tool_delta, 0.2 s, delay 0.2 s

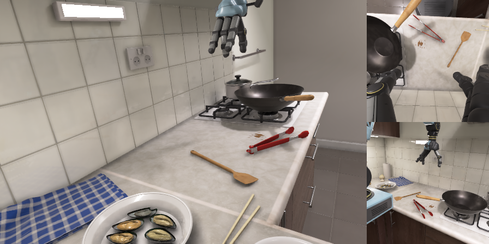R 187 32 890, 0 100 0, -58 0 -82, 129, tips 0 -78 176, 30 121 160, 0 74 178, -30 121 160. Camera 390, -4 31 95, 99 12 0

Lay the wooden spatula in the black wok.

R505550561500500508474t500511500i500503497m500483500r500503497
